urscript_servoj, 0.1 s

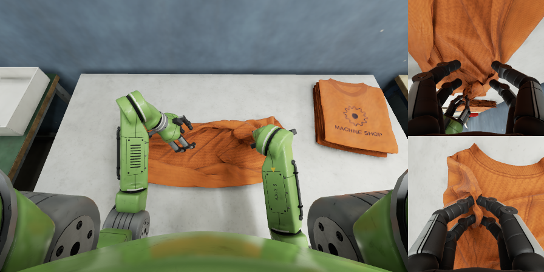R joints -6 -53 57 107 135 103 -47, 406 -222 72, 45 -18 -87, -86 -35 -37, 0, tips 19 -8 148, 18 7 148, -18 8 148, -18 -6 148. L joints -4 -26 45 105 150 146 -31, 402 61 101, 12 -46 -88, 98 18 5, 50, tips 19 33 147, 18 -33 146, -18 -33 147, -18 33 147. Torso joints 692. Base. Head 0 63. Camera 94 0 718, 45 0 -89, 0 -100 0
servoj([-0.1002, -0.9223, 1.0023, 1.8717, 2.3498, 1.8024, -0.8233]) # right
rq_move(255) # right
set_thumb([0.019, -0.008, 0.148]) # right
set_index([0.018, 0.007, 0.148]) # right
set_middle([-0.018, 0.008, 0.148]) # right
set_ring([-0.018, -0.006, 0.148]) # right
servoj([-0.0750, -0.4452, 0.7920, 1.8255, 2.6248, 2.5403, -0.5329]) # left
rq_move(155) # left
set_thumb([0.019, 0.033, 0.147]) # left
set_index([0.018, -0.033, 0.146]) # left
set_middle([-0.018, -0.033, 0.147]) # left
set_ring([-0.018, 0.033, 0.147]) # left
set_torso([0.692])
set_base([0.000, 0.000, 0.0000])
set_head([-0.0007, 1.1007])

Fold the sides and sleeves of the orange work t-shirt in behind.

servoj([-0.0898, -0.9360, 0.9681, 1.8961, 2.3882, 1.7460, -0.8154]) # right
set_thumb([0.018, 0.029, 0.123]) # right
set_index([0.018, -0.042, 0.109]) # right
set_middle([-0.018, -0.038, 0.110]) # right
set_ring([-0.018, 0.040, 0.110]) # right
set_index([0.018, -0.033, 0.147]) # left
set_base([0.000, 0.000, -0.0001])
